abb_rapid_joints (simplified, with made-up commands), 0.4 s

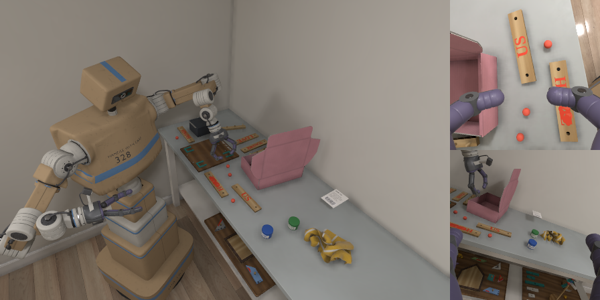R joints 8 54 36 130 -61 27 152, 370 -262 346, 51 86 -7, 83 -46 33, 126, tips 0 -74 146, 0 74 147. L joints 117 40 -94 117 -84 -4 -143, 459 243 221, 47 -4 -88, -58 -77 -27, 40, tips 0 29 130, 0 -28 131. Torso joints 459. Base. Camera 920 -647 1030, -37 70 -61, 87 49 3
T_ROB_R: MoveAbsJ [7.5,53.9,36.1,129.5,-60.9,26.8,152.3], v10, fine, tool0;
T_ROB_R: g_MoveTo 126.1;
T_ROB_R: Set_thumb [0.0,-74.4,146.1];
T_ROB_R: Set_index [0.0,73.6,146.7];
T_ROB_L: MoveAbsJ [117.4,39.7,-93.9,116.6,-83.5,-3.6,-142.7], v10, fine, tool0;
T_ROB_L: g_MoveTo 39.7;
T_ROB_L: Set_thumb [0.0,28.8,129.9];
T_ROB_L: Set_index [0.0,-27.5,130.7];
Set_torso [459.1];
Set_base [0.0,0.0,0.0];

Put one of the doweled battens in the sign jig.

T_ROB_R: MoveAbsJ [7.6,54.0,36.0,129.5,-60.9,26.8,152.4], v10, fine, tool0;
T_ROB_L: MoveAbsJ [118.5,40.6,-96.1,116.1,-82.2,-3.0,-143.1], v30, fine, tool0;
T_ROB_L: g_MoveTo 40.0;
T_ROB_L: Set_thumb [0.0,28.6,129.6];
T_ROB_L: Set_index [0.0,-28.1,130.8];
Set_base [0.0,0.1,0.0];
